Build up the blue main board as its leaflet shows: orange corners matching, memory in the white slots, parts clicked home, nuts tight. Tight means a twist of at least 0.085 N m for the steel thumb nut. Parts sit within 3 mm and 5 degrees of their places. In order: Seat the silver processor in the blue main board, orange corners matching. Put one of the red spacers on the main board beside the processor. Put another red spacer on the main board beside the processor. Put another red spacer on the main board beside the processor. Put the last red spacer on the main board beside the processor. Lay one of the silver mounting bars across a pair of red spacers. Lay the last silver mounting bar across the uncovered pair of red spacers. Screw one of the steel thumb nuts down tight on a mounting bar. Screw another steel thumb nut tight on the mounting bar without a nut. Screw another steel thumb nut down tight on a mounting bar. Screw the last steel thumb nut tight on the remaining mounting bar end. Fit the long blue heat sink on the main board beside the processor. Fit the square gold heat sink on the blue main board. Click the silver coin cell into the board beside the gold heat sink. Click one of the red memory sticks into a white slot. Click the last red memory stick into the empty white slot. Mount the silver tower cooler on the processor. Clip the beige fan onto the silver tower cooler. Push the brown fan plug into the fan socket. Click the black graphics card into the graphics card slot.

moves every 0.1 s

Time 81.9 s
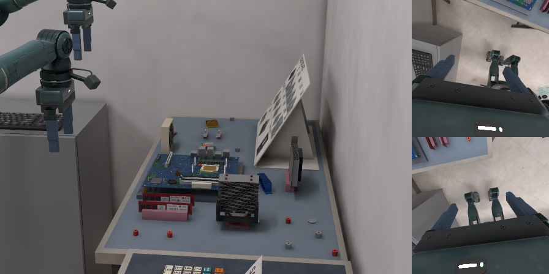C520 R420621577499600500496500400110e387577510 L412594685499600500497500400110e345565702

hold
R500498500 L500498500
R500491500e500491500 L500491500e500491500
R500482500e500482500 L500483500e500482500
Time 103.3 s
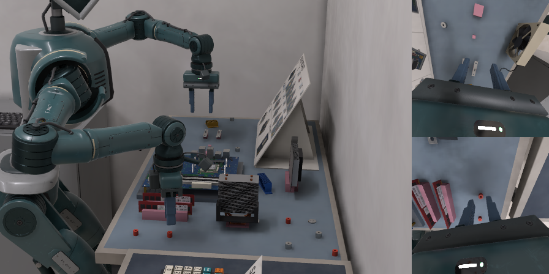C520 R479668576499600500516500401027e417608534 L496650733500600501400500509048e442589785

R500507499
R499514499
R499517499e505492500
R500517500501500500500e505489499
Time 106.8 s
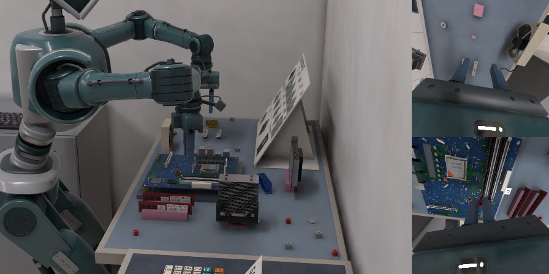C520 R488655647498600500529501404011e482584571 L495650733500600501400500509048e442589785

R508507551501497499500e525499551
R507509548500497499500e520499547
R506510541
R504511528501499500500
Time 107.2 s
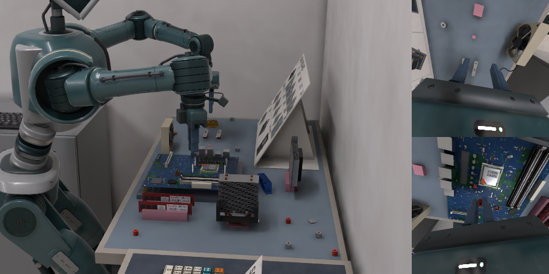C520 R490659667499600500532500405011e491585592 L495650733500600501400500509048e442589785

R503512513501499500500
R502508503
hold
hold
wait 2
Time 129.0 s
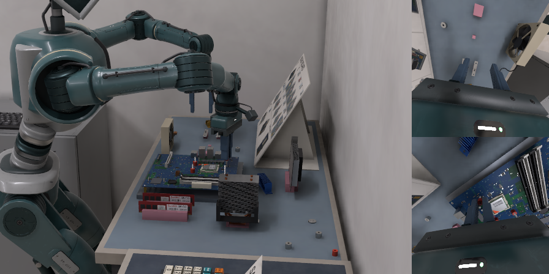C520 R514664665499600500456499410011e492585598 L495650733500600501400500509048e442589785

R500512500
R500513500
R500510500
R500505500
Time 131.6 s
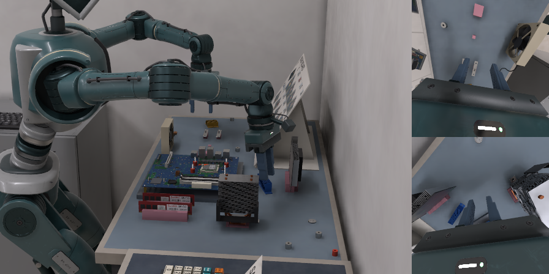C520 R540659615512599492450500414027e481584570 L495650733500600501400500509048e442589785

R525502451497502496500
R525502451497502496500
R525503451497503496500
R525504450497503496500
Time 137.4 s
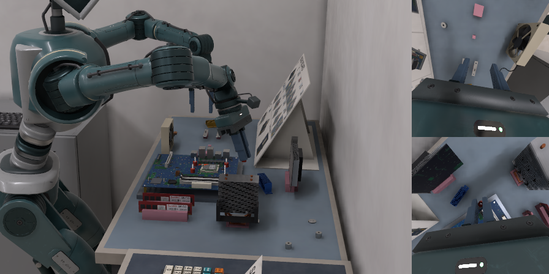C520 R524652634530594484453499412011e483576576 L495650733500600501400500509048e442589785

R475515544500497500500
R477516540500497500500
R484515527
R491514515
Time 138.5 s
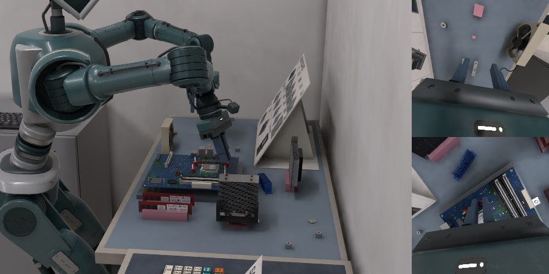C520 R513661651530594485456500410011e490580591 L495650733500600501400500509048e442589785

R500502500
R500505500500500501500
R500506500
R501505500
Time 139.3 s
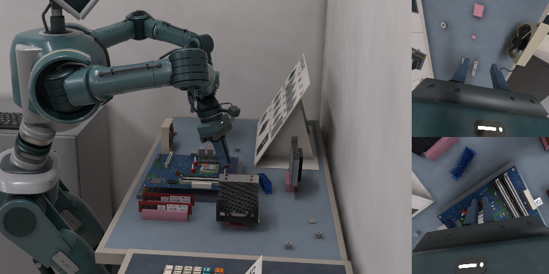C520 R513664651529594485456499410011e490581591 L495650733500600501400500509048e442589785

R500506500
R500511500e501502502
R500512500
R500509500
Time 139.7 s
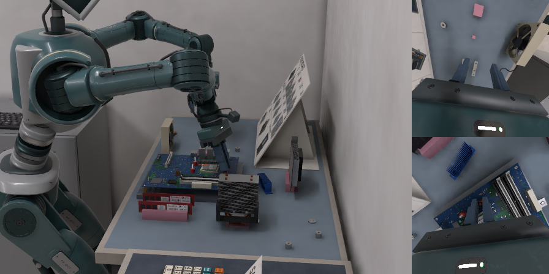C520 R513668651529594485456499410011e491582592 L495650733500600501400500509048e442589785

R500505499
hold
hold
R500501500500500500510 L500495501500497500536
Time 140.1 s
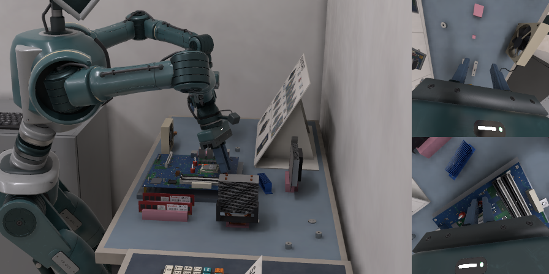C520 R513669651530594485456499410011e491583592 L495650733500600501400500509048e442589785

R500501500500500500508 L500492504500491500500
R500500500 L502498509500479500500
R500498500 L503507514500469500500e494500505
R500492500 L503513517500463500500e494502505
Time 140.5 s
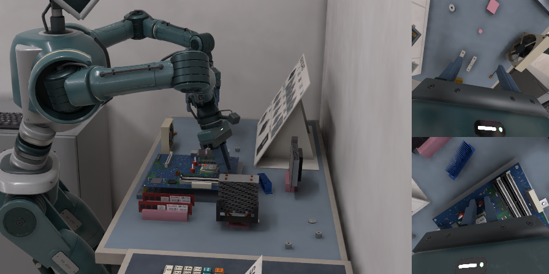C520 R514668651529594485456499410019e491583592 L496650737500600501403500474083e440588786

R499486498 L502514517500461499500e494504505
R495482488501500501500 L502515516500462499500e494506505
R490479475501500503500 L503515517500462500500e495506504
R485480464502500505500 L503515517499461500500e495507504
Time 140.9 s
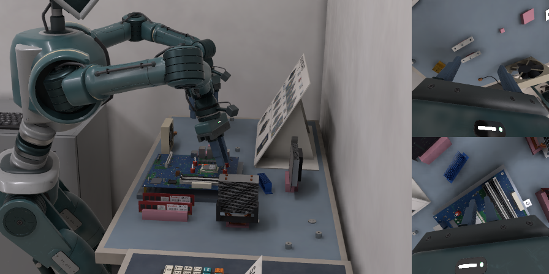C520 R511660644527595486456499410019e488579585 L497656745500600501433501426084e438590788

R483481458503500506500 L503515517500461500500e495506504
R482482453503500506500 L502515517500462500500e496505503
R482485453502500506500 L502514515500465499500e496505503
R481487452502500507500 L502514511500474499500e497504502
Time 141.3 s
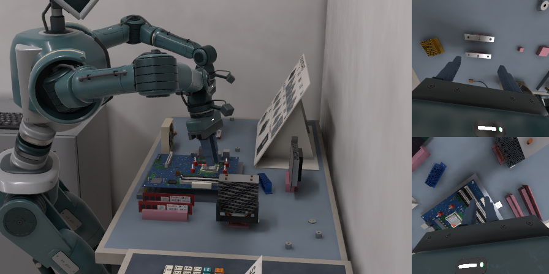C520 R503653625519598491457500410019e474578563 L498662751500600501480501402084e436593790

R480489452503500507500 L502512507500484500500
R480491450503500507500 L500507503500492500500
R480493450502500507500
R480496450502500507500 L500500500
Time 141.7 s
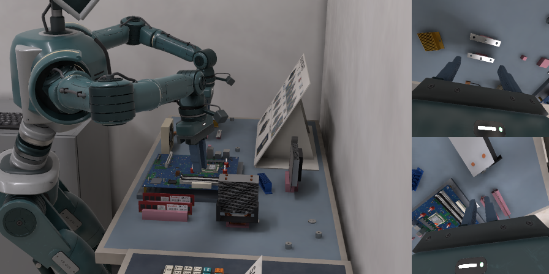C520 R495649604509599496457500410019e454586544 L498665753500600501491501400084e435594790

R480498450502500507500
R482500453502501507500
R484503458502501506500
R488506469501500504500
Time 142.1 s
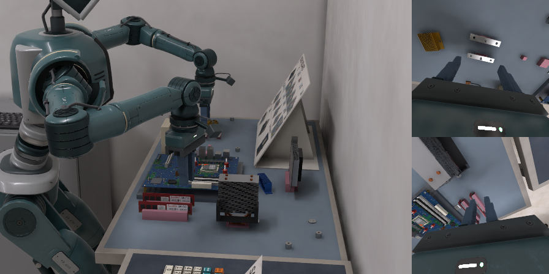C520 R488649585501600500456500410019e434600535 L499665753500600501490501400084e436594790

R493507481500500503500
R497505491
hold
hold
hold
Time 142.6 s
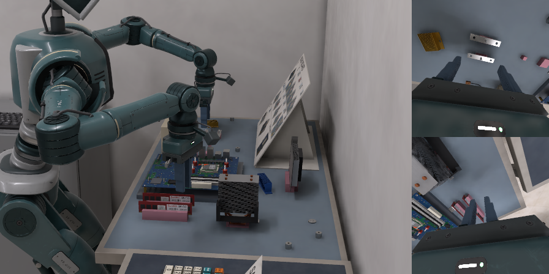C520 R486651582499600500456499410019e429603535 L499665753500600501490501400084e436594790

L500507499
L500514499
L500518499
L501518500
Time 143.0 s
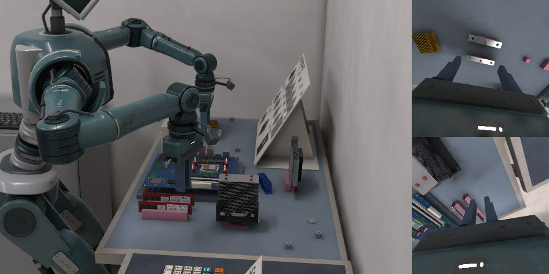C520 R486651582499600500456499410019e429603535 L499670752500600501490501400084e436596789

L500515500
L500511500
L500505500
hold
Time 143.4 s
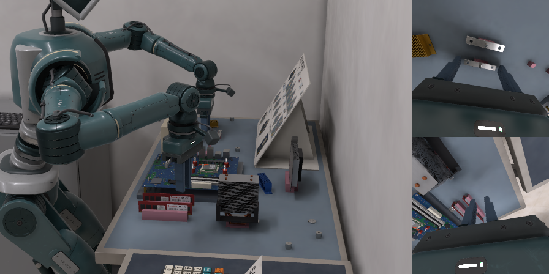C520 R486651582499600500456499410019e429603535 L499675752500600501490501400084e437598789

hold
hold
L500500500500500501460
L500500500500500501460
L500500500500500500460
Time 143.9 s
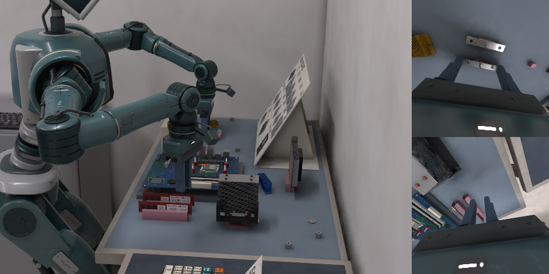C520 R486651582499600500456499410019e429603535 L499674752499600501490501400074e437598789

L500500500500500499460
L500500500500500500490
L500500500500500500490
L500500500500500500490
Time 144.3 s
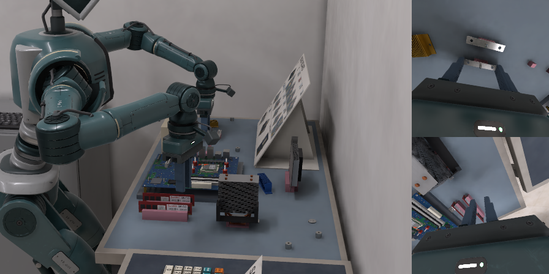C520 R486651582499600500456499410019e429603535 L499674752500600501490501400071e437598789

hold
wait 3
L500492498
L500484493
L498480478
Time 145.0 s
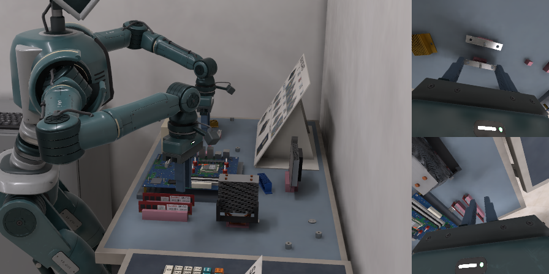C520 R486651582499600500456499410019e429603535 L499671751500600501490501400071e437597789

L497481462
L496482452e520489485
Re500501500 L495484449e522490483
L495485448499500500500e523490479
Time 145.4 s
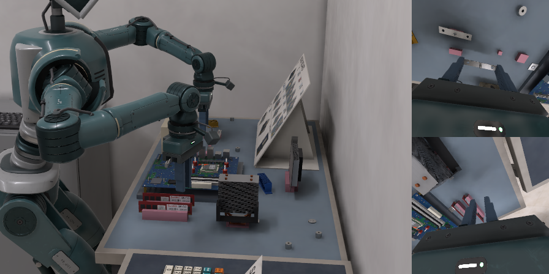C520 R486651582499600500456499410019e429602535 L497664733500600502490502400071e445593783

L495487447
L495488447
L494490446
L494493445
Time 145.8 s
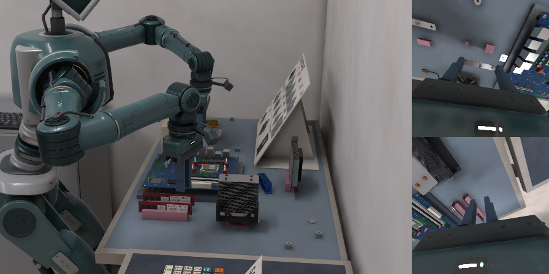C520 R486651582499600500456499410019e430604535 L495659710500600501490501400071e455590772

L495495446e525497463
L495497446e523496461
L495499446499500500500e521498458
L494501445
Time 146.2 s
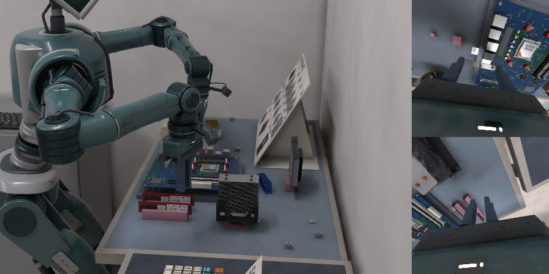C520 R486651582499600500456499410019e429603535 L493657687500600501491501400071e466589755

L494503446
L494505449
L496506455
L497509469
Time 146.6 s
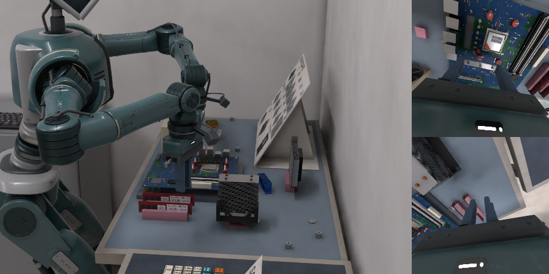C520 R486651582499600500456499410019e429603535 L491659666500600501491501400071e472592736

L499510484
L500507495499500500500
hold
hold
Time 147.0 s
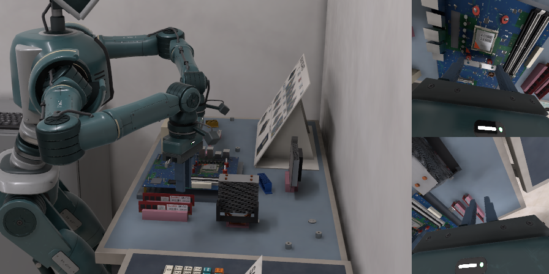C520 R486651582499600500456499410019e429603535 L491662661500600501490501400071e472594733

hold
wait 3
L500503501e500497499
L500506502501500500500
L500507502
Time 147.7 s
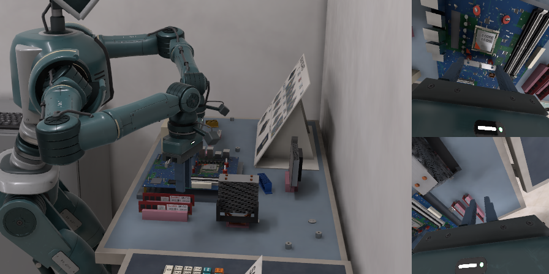C520 R486651582499600500456499410019e429603535 L491663662500600501490501400071e472593733

L500506501
hold
L500501500
hold
hold
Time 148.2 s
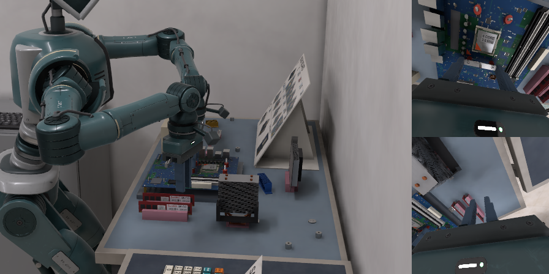C520 R486651582499600500456499410019e429603535 L491665662500600501490501400071e472594732

L500504500
L500507500
L500506500
hold
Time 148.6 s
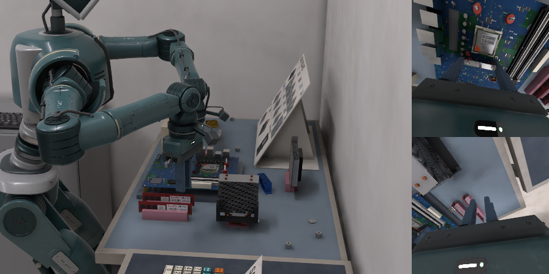C520 R486651582499600500456499410019e429603535 L491667662500600501490501400071e472595732

hold
hold
L500500500500500500513
hold
hold
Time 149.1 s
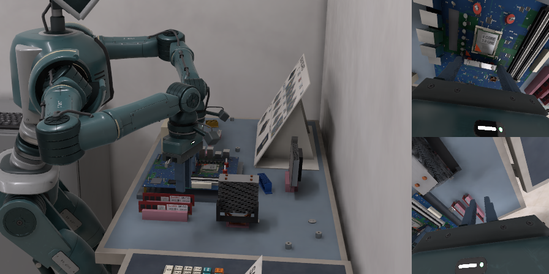C520 R486651582499600500456499410019e429603535 L491667662500600501490501400084e472595732

hold
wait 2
L500496500
L500490500
L501484502
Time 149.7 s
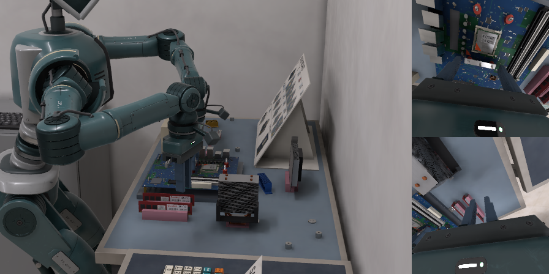C520 R486651582499600500456499410019e429603535 L491665662500600501490501400084e472594732

L502482506
L504484518
L507489533
L510493545
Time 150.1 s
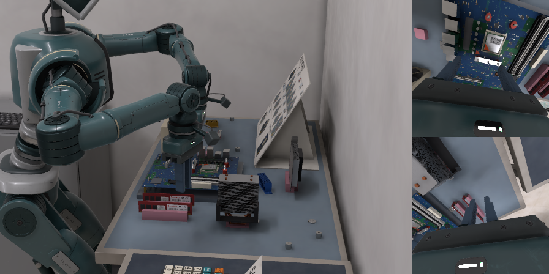C520 R486651582499600500456499410019e429603535 L492658670500600501490501400084e471591740

L511496550e488494541
L512497551
L512498552
L512500553
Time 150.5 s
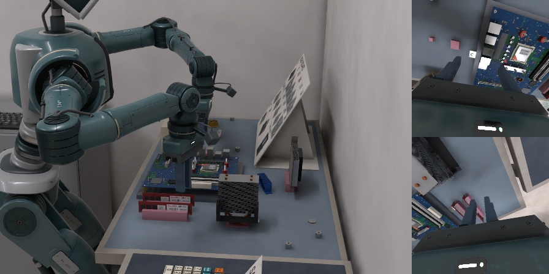C520 R486651582499600500456499410019e429603535 L497657691500600501490501400084e465590757

L511501552501500499500
L512502552e481499530
L512503552e480499528
L512503552e480502526
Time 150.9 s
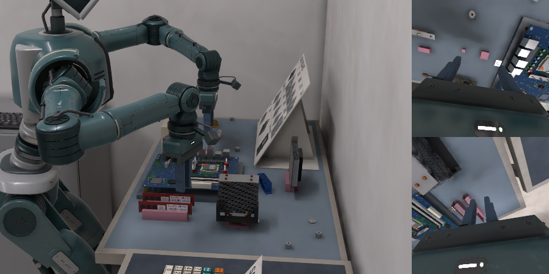C520 R486651582499600500456499410019e429603535 L502658713500600501490501400084e456590771

L511505552e481504523
L511507552e482504520
L511508551
L511508550
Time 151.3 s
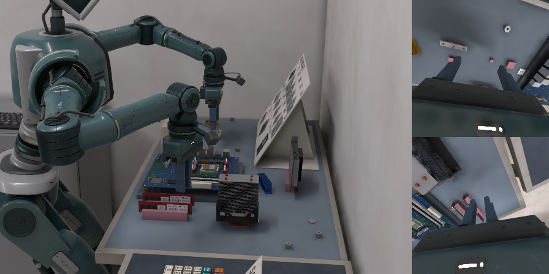C520 R486651582499600500456499410019e429604535 L506660735500600501490501400084e448592780

L511509546
L508510536
L505510523501500500500
L503507512
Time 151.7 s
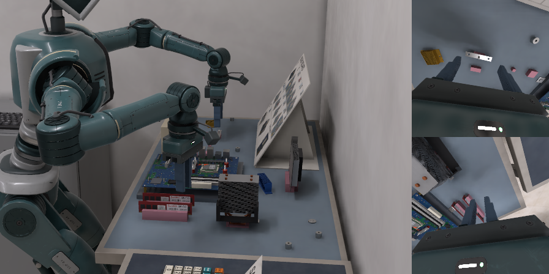C520 R486651582499600500456499410019e429603535 L510664751500600501490501400084e444595784

hold
hold
hold
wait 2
L500500499
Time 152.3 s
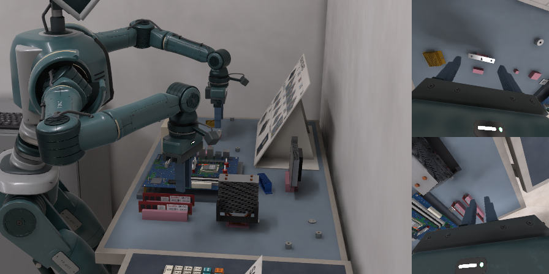C520 R486651582499600500456499410019e429603535 L510665752500600501490501400084e444596784

hold
hold
hold
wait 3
L500507499
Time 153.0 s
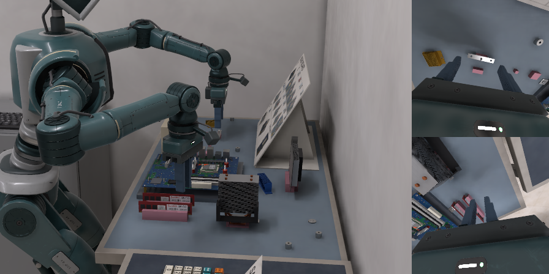C520 R486651582499600500456499410019e429603535 L510665751500600501490501400084e444596784

L500514498499500501500
L500518498
L500517499e503504498
L500515500
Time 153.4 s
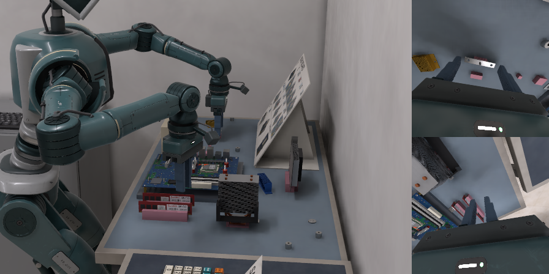C520 R486651582499600500456499410019e429603535 L510672751499600501490501400084e445598783

L500510500
hold
hold
L500500500
hold
